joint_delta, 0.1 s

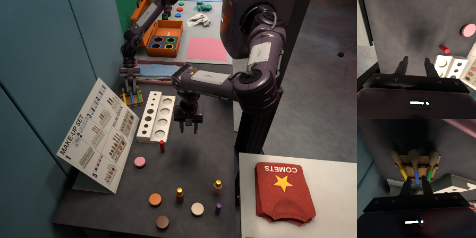R joints 74 31 -122 56 -22 35 34, 587 -161 55, 7 59 -81, -98 -11 -17, 26. L joints 97 67 -123 127 -66 -14 42, 333 265 161, 0 0 -100, 97 -26 0, 44. Torso joints 832. Base. Camera 442 918 963, -7 -67 -74, -99 14 -3

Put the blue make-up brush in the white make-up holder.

R497497499496504501495496 B500500500
